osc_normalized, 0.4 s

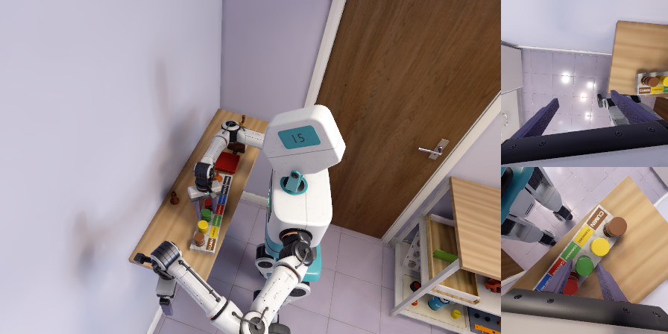R 403 -38 77, -5 11 -99, 90 43 0, 59. L 441 370 234, 0 0 -100, 0 -100 0, 128. Base. Camera 258 752 1335, -2 -65 -76, -99 -7 9

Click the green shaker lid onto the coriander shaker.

[-0.016, 0.030, 0.110, 0.000, 0.000, 0.000, 0.08, 0.000, 0.000, 0.000, 0.000, 0.000, 0.000, -1.00, 0.000, 0.000, 0.000]
